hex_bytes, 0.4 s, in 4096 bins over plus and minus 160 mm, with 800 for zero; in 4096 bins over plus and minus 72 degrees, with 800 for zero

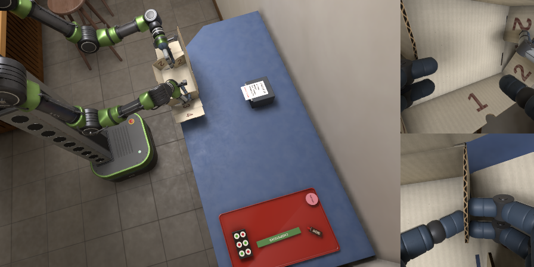R -159 1093 611, 52 85 13, 24 0 -97, 0, tips 0 -7 128, 12 8 131, -12 7 130. L -244 1047 773, 29 77 -58, 16 -63 -76, 59, tips 0 39 138, 12 -35 139, -12 -38 139. Base. Camera 1137, -8 93 34, 100 9 0

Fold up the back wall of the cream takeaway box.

7D183A82981A81F7C7FFF80080080080080080080080080082C7C67D67FE7F08126E88008008008007E27F1800800800800800800
